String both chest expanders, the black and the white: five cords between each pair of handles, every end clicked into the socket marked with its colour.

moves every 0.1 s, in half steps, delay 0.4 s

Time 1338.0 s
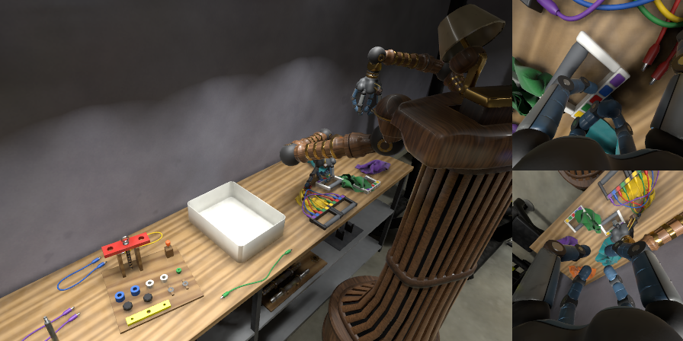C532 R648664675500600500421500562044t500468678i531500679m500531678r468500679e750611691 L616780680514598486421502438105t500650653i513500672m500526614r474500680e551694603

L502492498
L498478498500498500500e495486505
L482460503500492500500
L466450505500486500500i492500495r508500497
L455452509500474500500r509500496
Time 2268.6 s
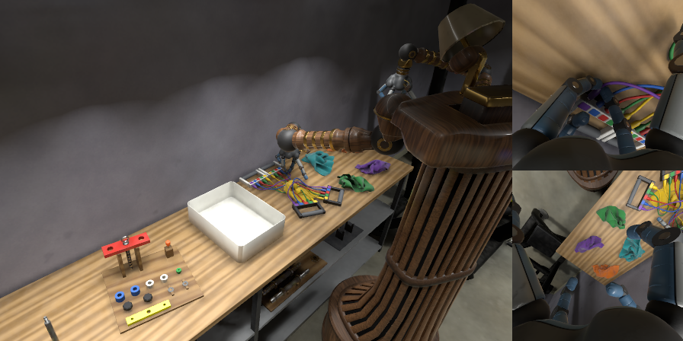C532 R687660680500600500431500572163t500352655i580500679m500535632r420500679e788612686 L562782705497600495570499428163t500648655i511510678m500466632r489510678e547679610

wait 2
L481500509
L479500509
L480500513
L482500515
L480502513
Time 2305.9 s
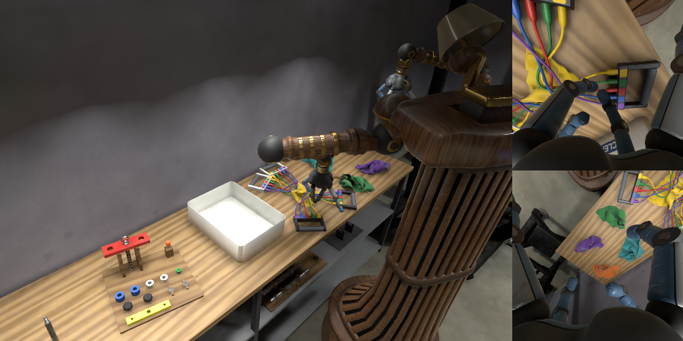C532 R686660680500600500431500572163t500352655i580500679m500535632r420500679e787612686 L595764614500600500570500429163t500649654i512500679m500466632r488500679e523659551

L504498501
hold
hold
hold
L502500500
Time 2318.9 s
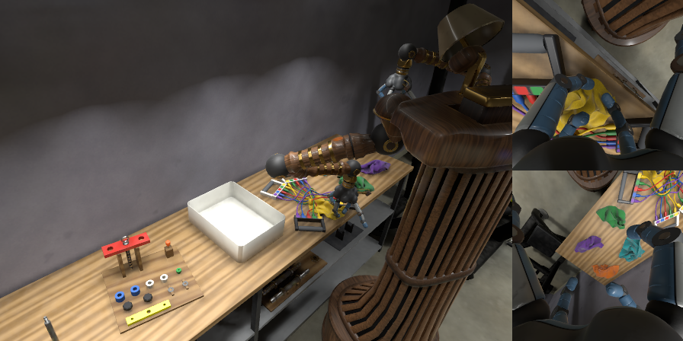C532 R686660680500600500431500572163t500352655i580500679m500535632r420500679e787612686 L626781606500600500563500423163t500649654i522500677m500466632r476501677e533688566

L502470498
L502462498r499499501e494480511
L502464500i501500500
L502478500
hold
hold
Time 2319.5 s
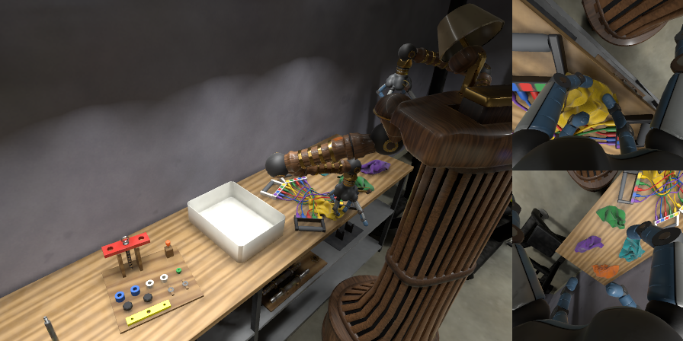C532 R686660680500600500431500572163t500352655i580500679m500535632r420500679e787612686 L626777606500600500563500423163t500649654i526500679m500466632r473501678e532687567

L500500500
hold
hold
hold
R502494498 L502494498
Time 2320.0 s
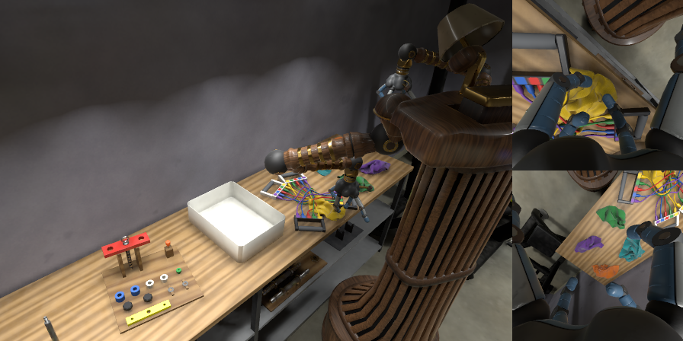C532 R686660680500600500431500572163t500352655i580500679m500535632r420500679e788612686 L626772606500600500563500423163t500649654i527500679m500466632r472500679e531685568

R502484498e498488502 L502484498e501484504
R504468497e498472502 L502470498e501468504
R504456497e498460500 L502456498e500458502
R502448498e496456501 L502446498e498456502
R502452498e496460501 L502452500e500458502
R502456498e498462502 L502458500e500460502
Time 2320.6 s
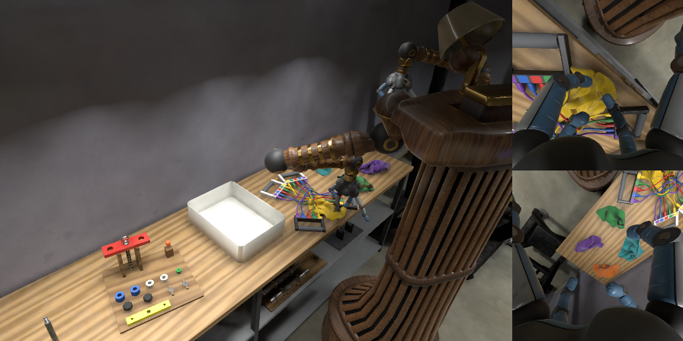C532 R686657680500600500430500572163t500352655i580500679m500535632r420500679e787611686 L626770606500600500563500423163t500649654i527500679m500466632r472500679e531683568

R502458498e498462502 L502460498e500460502
R502460498e498462502 L502460498e500460502
R504460497e498462502 L502460498e500460502
R504462497e498464502 L502462498e500460502
R502470498e498468502 L502470498e502462502
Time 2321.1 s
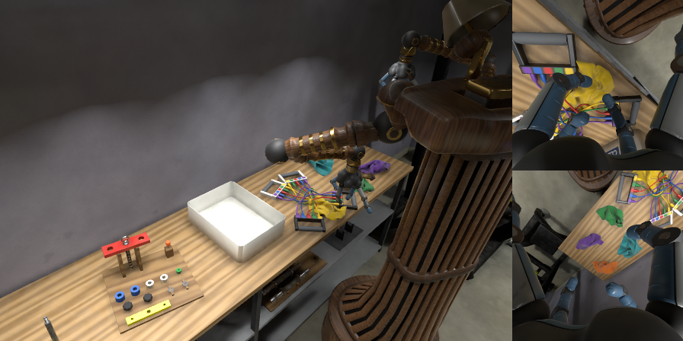C532 R686644680500600500431500572163t500352655i580500679m500535632r420500679e787599686 L626757606500600500563500423163t500649654i527500679m500466632r472500679e531671568

R502484498e498480502 L502484498e502476502
hold
hold
hold
hold
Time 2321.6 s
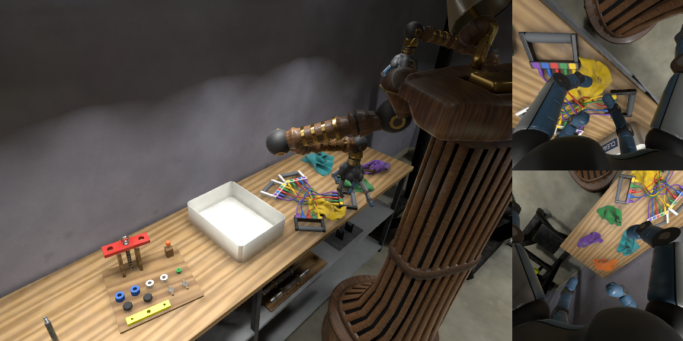C532 R686635680500600500431500572163t500352655i580500679m500535632r420500679e787588686 L626747606500600500563500423163t500649654i527500679m500466632r472500679e531660568

L489496506
L473496512
L455496523500498500500
L436496534
L421496542500498500500
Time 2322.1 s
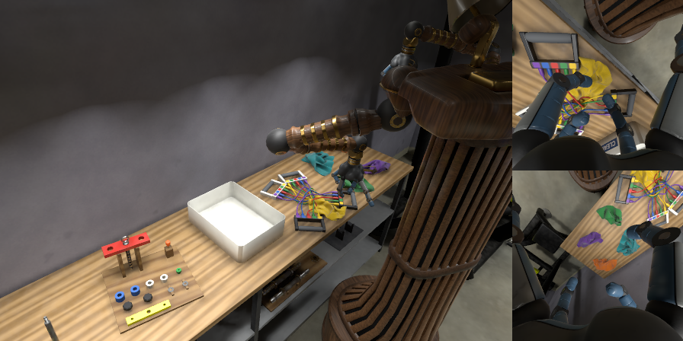C532 R686635680500600500431500572163t500352655i580500679m500535632r420500679e788587686 L626747606500600500563500423163t500649654i527500679m500466632r472500679e532660568

L418494545
L418494545502498500500e482444474
L418494545502496500500
L418494545
L418494545
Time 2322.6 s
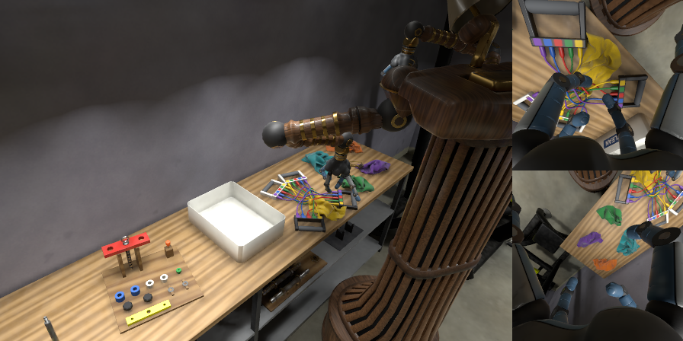C532 R686635680500600500431500572163t500352655i580500679m500535632r420500679e788587686 L609747615500600499564500424163t500649654i527500679m500466632r472500679e527649561

L417494543500498502500
L417494543500496502500e496472501
L418492545e497472505
L420494544502498500500e497476505
L420494544502498500500
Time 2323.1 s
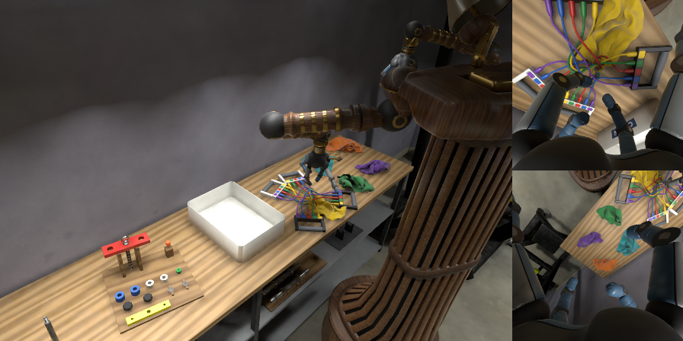C532 R686635680500600500431500572163t500352655i580500679m500535632r420500679e788587686 L583746629500600499566500425163t500649654i527500679m500466632r472500679e523634555

L418492545
L418492545500498502500
L420494544500496502500
L423494542e501498522
L431494537502498502500e502496524
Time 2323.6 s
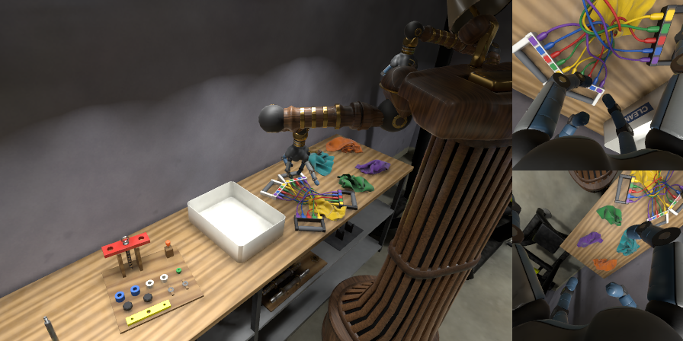C532 R686635680500600500431500572163t500352655i580500679m500535632r420500679e788587686 L562745640501600500568499426163t500649654i527500679m500466632r472500679e522629555

L450494528
L470496517
L487496506
hold
hold
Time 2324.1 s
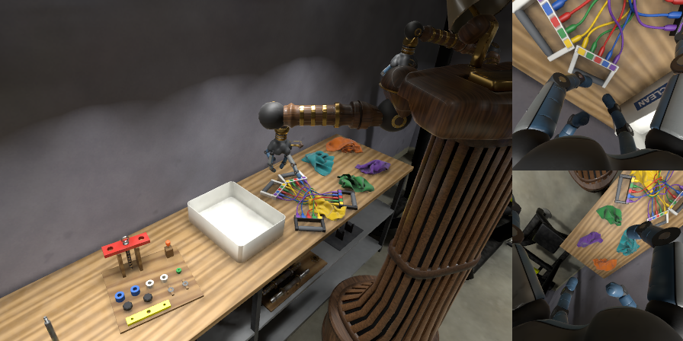C532 R686635680500600500431500572163t500352655i580500679m500535632r420500679e788587686 L540744652500600500569500428163t500649654i527500679m500466632r472500679e522627559

hold
hold
hold
hold
L500492488
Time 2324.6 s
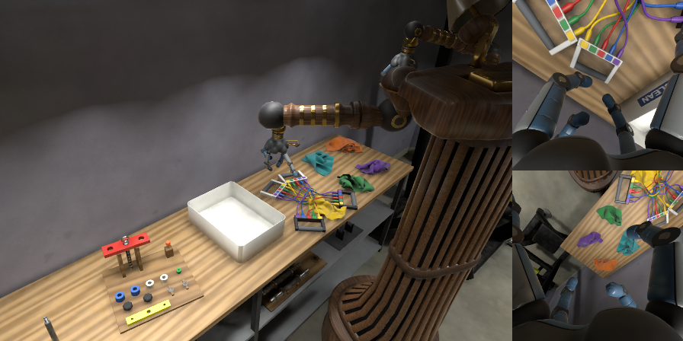C532 R686635680500600500431500572163t500352655i580500679m500535632r420500679e788587686 L537743654500600500569500428163t500649654i527500679m500466632r472500679e522627560

L496484472
L488472447
L481462426e496468434
L479454412e499456423
L478450404
L475450403
L475450403498498498500e515456411
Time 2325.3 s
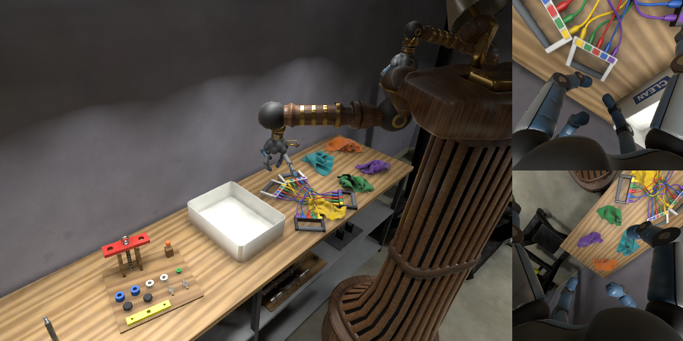C532 R686635680500600500431500572163t500352655i580500679m500535632r420500679e788587686 L536740648500600500569501428163t500649654i527500679m500466632r472500679e522625554

L475452403e520452416
L475450403e526452415
L477450402e532456414
R504498497 L476450405e536456418
L479454410e538460428
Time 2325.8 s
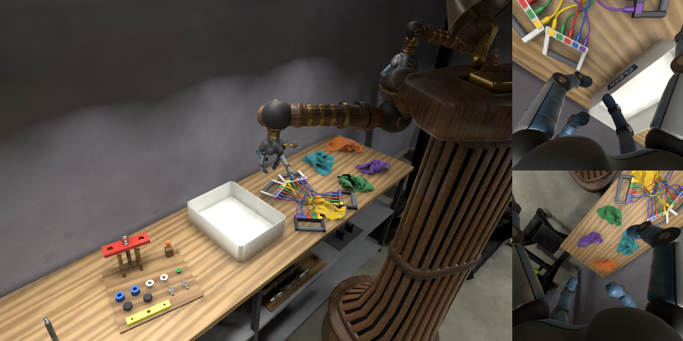C532 R686635680500600500430500572163t500352655i580500679m500535632r420500679e788587686 L529727622500600501570501428163t500649654i527500679m500466632r472500679e524612527

L480460420e535446448
L486470444e524432484
L493480467e513434508
L498490484e506462511
hold
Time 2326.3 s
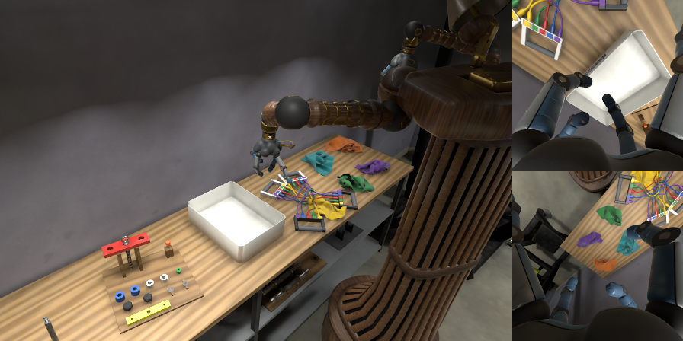C532 R686635680500600500431500572163t500352655i580500679m500535632r420500679e788587686 L521714596500600501570501428163t500649654i527500679m500466632r472500679e534599502

hold
hold
hold
hold
L506498499
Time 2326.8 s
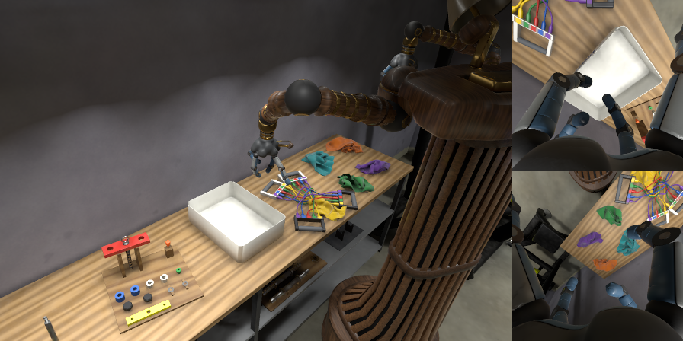C532 R686635680500600500431500572163t500352655i580500679m500535632r420500679e788587686 L519710587500600500570500428163t500649654i527500679m500466632r472500679e539586499

hold
hold
hold
Lt500501500i501500500m500500501
Lt500496504i512500504m500496514r488500504
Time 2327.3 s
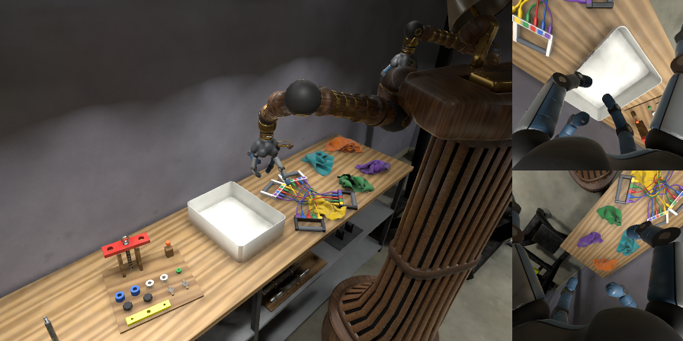C532 R686635680500600500430500572163t500352655i580500679m500535632r420500679e788587686 L519710587500600500570500429163t500649654i527500679m500466632r472500679e539586499

Lt500485513i535500508m500476537r465500508
Lt500473519i559500505m500445545r442500505
Lt500468519i560500499m500432530r440500499
Lt500476512i543500495m500449510r457500495
Li530500492r470500492
Lm500492499
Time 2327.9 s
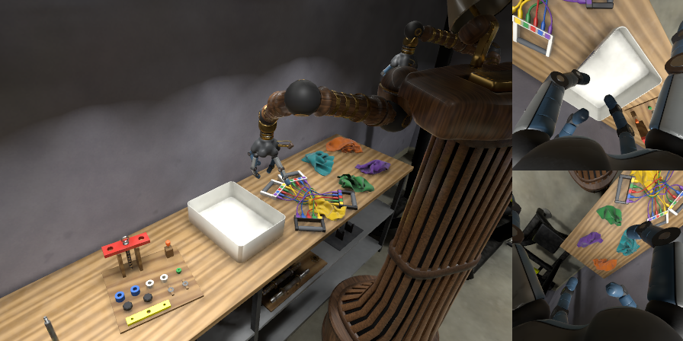C532 R686635680500600500431500572163t500352655i580500679m500535632r420500679e788587686 L519710587500600500570500428164t500644659i540500683m500460649r460500683e539586499

hold
Lr496500499
Rm500500501 Li501500500
Rt500505504i504500501m500504513r495500501 Lt500499500
Rt500515513i514500502m500524537r486500502
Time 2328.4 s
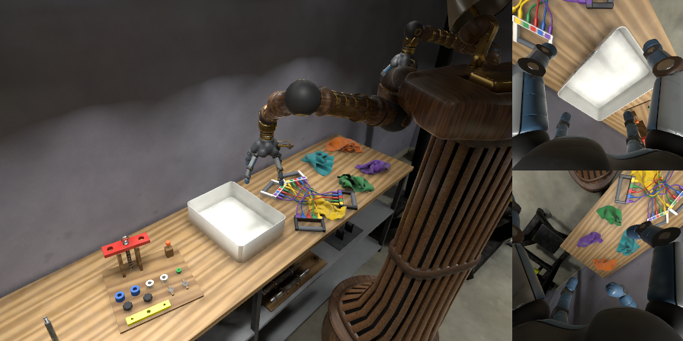C532 R686635680500600500431500572163t500352655i580500679m500535632r420500679e788587686 L519710587500600500570500428195t500611679i606500680m500392679r394500680e539586499

Rt500527519i523500501m500555545r476500501
Rt500531519i524500499m500568531r476500499
Rt500523512r484500498
Rt500512505m500526499
hold
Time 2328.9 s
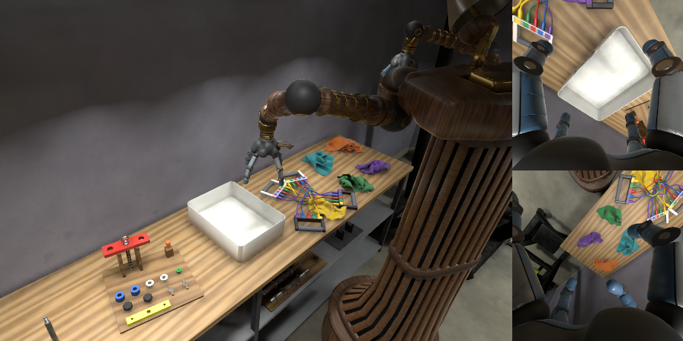C532 R686635680500600500431500572163t500358660i586500680m500540648r415500680e788587686 L519710587500600500570500428195t500610679i610500679m500391679r390500679e539586499

hold
hold
hold
hold
hold
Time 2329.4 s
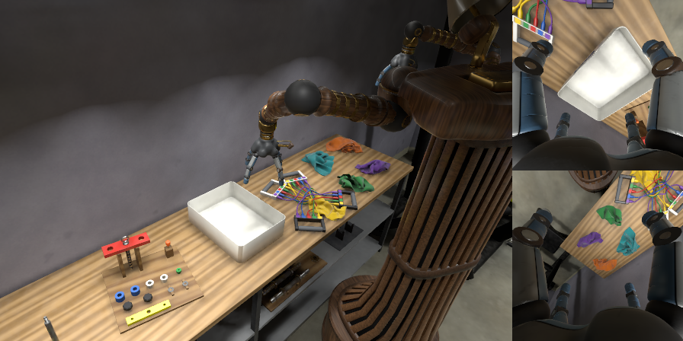C532 R686635680500600500431500572195t500390679i609500679m500609679r391500679e788587686 L519710587500600500570500428195t500610679i610500679m500391679r390500679e539586499

hold
hold
hold
hold
hold
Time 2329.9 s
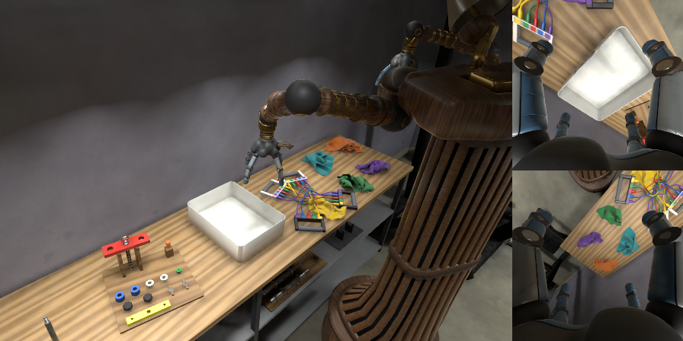C532 R686635680500600500431500572195t500390679i609500679m500610679r391500679e788587686 L519710587500600500570500428195t500610679i610500679m500391679r390500679e539586499

hold
hold
hold
hold
hold
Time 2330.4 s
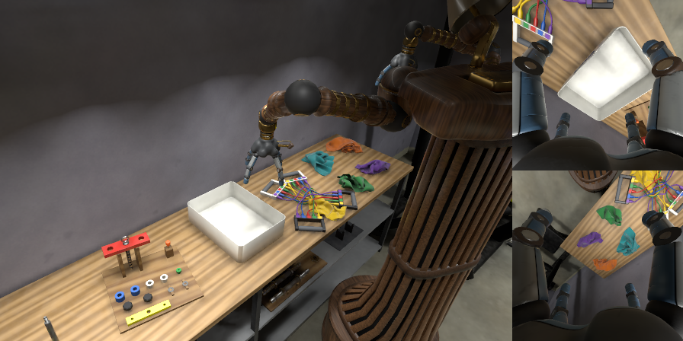C532 R686635680500600500431500572195t500390679i609500679m500610679r391500679e788587686 L519710587500600500570500428195t500610679i610500679m500391679r390500679e539586499

done
